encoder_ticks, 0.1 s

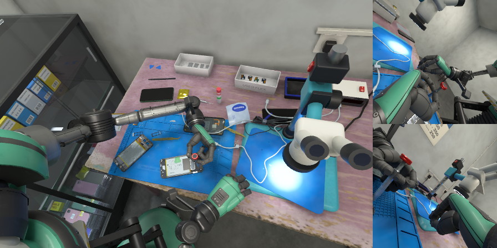R joints 24 21 -61 106 -42 -53 67, 495 46 49, 61 10 -79, 76 24 61, 0, tips 13 40 123, 21 48 125, 4 50 125, -12 51 122, -28 53 109. L joints 38 35 -38 60 127 -96 -20, 407 153 81, -81 -57 -15, -58 81 3, 0, tips 18 -38 106, 19 -54 107, 7 -45 63, -10 -43 56, -22 -41 51. Torso joints 245. Camera 362 -77 694, 13 52 -84, 88 -45 -15
2320,2283,1349,3252,1574,1442,2810,0,13,40,123,21,48,125,4,50,125,-12,51,122,-28,53,109,2481,2450,1621,2732,3494,950,1822,0,18,-38,106,19,-54,107,7,-45,63,-10,-43,56,-22,-41,51,245

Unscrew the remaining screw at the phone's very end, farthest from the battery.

2320,2283,1349,3252,1574,1442,2810,0,15,42,123,22,51,125,4,50,125,-12,51,122,-28,53,109,2483,2445,1619,2729,3491,953,1821,0,21,-53,97,22,-39,97,7,-45,63,-11,-43,56,-21,-41,52,245
